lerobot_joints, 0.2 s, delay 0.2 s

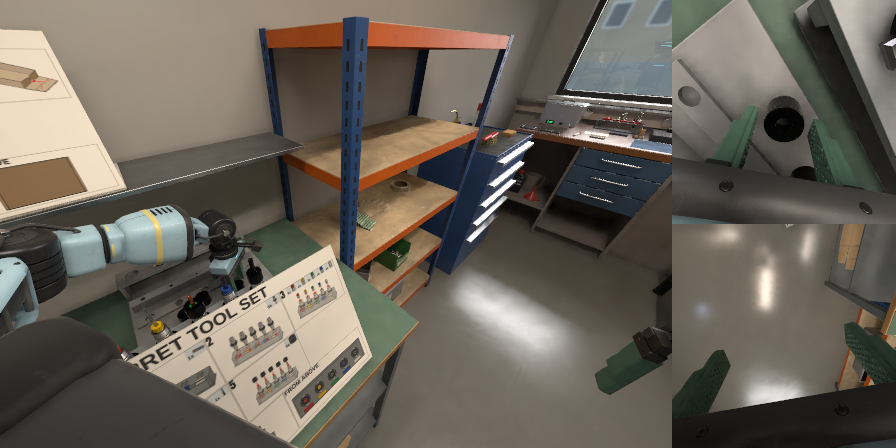R joints 91 62 -56 131 -76 112 -101, 319 -280 303, 0 1 -100, 17 99 1, 110. L joints 86 64 -95 83 -94 70 -54, 463 473 43, 0 0 -100, -96 -29 0, 49. Torso joints 503. Base. Camera 116 30 604, 76 28 -58, 34 -94 0
{"right_j1.pos": 90.7, "right_j2.pos": 62.4, "right_j3.pos": -55.6, "right_j4.pos": 130.8, "right_j5.pos": -76.4, "right_j6.pos": 111.5, "right_j7.pos": -100.6, "right_grip.pos": 100, "left_j1.pos": 85.8, "left_j2.pos": 64.5, "left_j3.pos": -95.0, "left_j4.pos": 82.6, "left_j5.pos": -94.2, "left_j6.pos": 70.3, "left_j7.pos": -54.3, "left_grip.pos": 44, "t1.pos": 502.6, "forward.pos": 0.0, "left.pos": 0.0, "turn_left.pos": 0.0}

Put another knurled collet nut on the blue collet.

{"right_j1.pos": 90.7, "right_j2.pos": 62.4, "right_j3.pos": -55.6, "right_j4.pos": 130.8, "right_j5.pos": -76.4, "right_j6.pos": 111.5, "right_j7.pos": -100.6, "right_grip.pos": 100, "left_j1.pos": 84.0, "left_j2.pos": 63.5, "left_j3.pos": -95.3, "left_j4.pos": 80.9, "left_j5.pos": -94.5, "left_j6.pos": 68.4, "left_j7.pos": -54.7, "left_grip.pos": 8, "t1.pos": 502.6, "forward.pos": 0.0, "left.pos": 0.1, "turn_left.pos": 0.0}
